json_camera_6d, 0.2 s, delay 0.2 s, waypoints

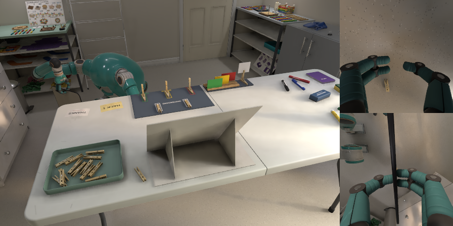R -785 -153 1694, 3 82 57, -46 52 -72, 1, tips 0 -11 129, 12 7 130, -12 7 131. L -426 322 1951, 4 82 57, 88 -30 37, 25, tips 0 22 129, 12 -20 130, -12 -20 131. Base. Camera 1451, -3 -82 -57
{"right": {"position": [-0.785, -0.153, 1.694], "rotation": [0.889, 0.236, -0.392, -0.456, 0.521, -0.721], "gripper": 0.001, "thumb": [0.000, -0.011, 0.129], "index": [0.012, 0.007, 0.130], "middle": [-0.012, 0.007, 0.131]}, "left": {"position": [-0.426, 0.322, 1.951], "rotation": [-0.478, -0.487, 0.731, 0.878, -0.298, 0.375], "gripper": 0.025, "thumb": [0.000, 0.022, 0.129], "index": [0.012, -0.020, 0.130], "middle": [-0.012, -0.020, 0.131]}, "base": [0.000, 0.000, 0.000]}

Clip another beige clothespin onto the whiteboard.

{"right": {"position": [-0.785, -0.154, 1.693], "rotation": [0.885, 0.241, -0.397, -0.464, 0.510, -0.724], "gripper": 0.000, "thumb": [0.000, 0.005, 0.119], "index": [0.012, -0.008, 0.120], "middle": [-0.012, -0.011, 0.117]}, "left": {"position": [-0.413, 0.363, 1.912], "rotation": [-0.484, -0.482, 0.730, 0.875, -0.292, 0.386], "gripper": 0.026, "thumb": [0.000, 0.023, 0.130], "index": [0.012, -0.021, 0.131], "middle": [-0.012, -0.021, 0.131]}, "base": [0.000, 0.000, 0.000]}
